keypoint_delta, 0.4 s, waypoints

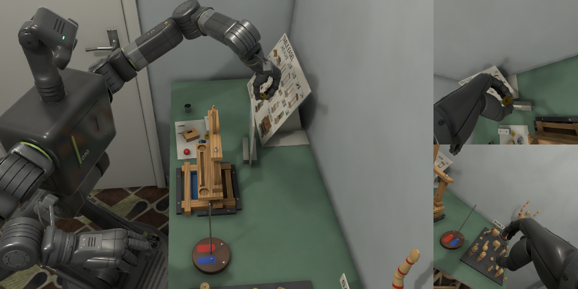R -178 710 373, 42 91 6, 90 -42 14, 46, tips 15 16 124, 24 77 125, 6 77 125, -10 40 66, -21 39 59. L 135 663 877, -14 99 1, -88 -12 -47, 16, tips 16 -31 124, 24 -61 126, 7 -64 124, -10 -43 56, -22 -42 51. Base. Camera 1021, 0 71 71, 100 0 0

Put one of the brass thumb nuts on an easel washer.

R499501498504497501496501499t500500500i500500500m500500500r500500500l500500500 L404458386519503499480497503t503488497i498510497m500503499r500500500l500500500 B500500500
